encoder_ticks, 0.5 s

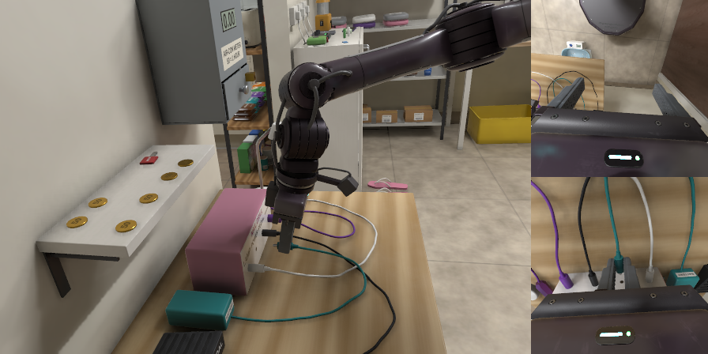R joints 64 38 -72 68 -71 -24 112, 602 -247 58, 20 1 -98, 0 100 1, 12. L joints 159 28 -117 136 -51 47 -161, 298 76 362, 0 0 -100, 0 100 0, 110. Torso joints 739. Base. Camera 467 348 489, 23 -87 -44, -97 -21 -10
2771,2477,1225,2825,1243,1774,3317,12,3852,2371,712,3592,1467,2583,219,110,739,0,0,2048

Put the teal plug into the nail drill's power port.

2780,2431,1217,2733,1272,1783,3273,0,3853,2372,713,3593,1467,2584,220,110,739,0,0,2048
